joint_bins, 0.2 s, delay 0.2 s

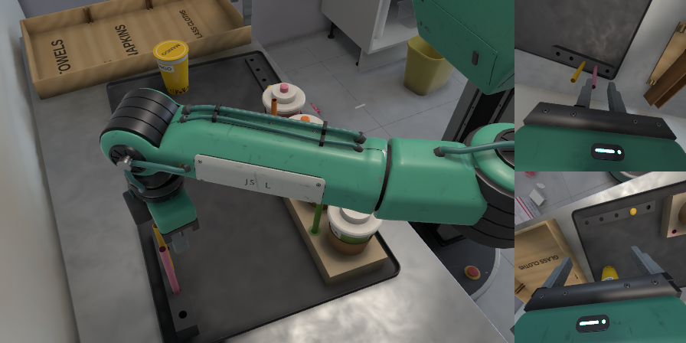R joints 84 79 -84 124 -91 91 -132, 448 -395 955, 0 0 -100, 6 100 0, 109. L joints 92 26 -89 59 91 -93 43, 759 214 984, -2 -1 -100, -16 99 0, 28. Torso joints 608. Camera 764 569 1516, -23 -61 -76, -94 35 -1

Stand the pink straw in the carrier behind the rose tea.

128 128 128 128 128 128 128 252 126 127 128 126 127 130 126 64 128
